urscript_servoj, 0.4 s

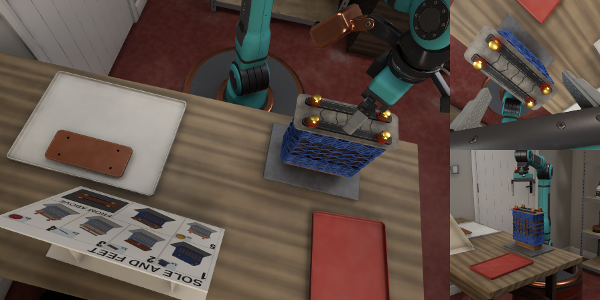R joints -23 -10 92 -1 98 156, 503 182 350, 0 -1 -100, 73 -68 1, 110. Base. Camera 823 -96 826, -41 2 -91, -6 100 5
servoj([-0.3964, -0.1751, 1.6045, -0.0119, 1.7153, 2.7160])
rq_move(0)
set_base([0.000, 0.000, 0.0000])

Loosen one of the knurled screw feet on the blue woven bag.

servoj([-0.4694, -0.1156, 1.5580, -0.0031, 1.7017, 2.9355])
set_base([0.000, 0.000, 0.0001])
